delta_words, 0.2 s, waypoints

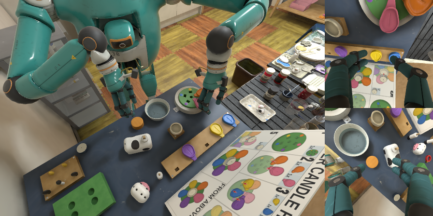R -128 434 301, 29 91 -30, -6 -29 -95, 61, tips 0 -40 146, 12 38 147, -12 38 147. L 174 463 319, 10 95 -28, 80 9 59, 51, tips 0 34 145, 12 -34 147, -12 -33 147. Base. Camera 568, -3 83 56, 100 4 0

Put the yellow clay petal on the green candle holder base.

R down 1 near 1 tipaway 0 open 1t500500500i500501500m500500500 L right 13 down 16 near 35 tipaway 1 cw 1 open 1t500500500i500500500m500499500 B500500500
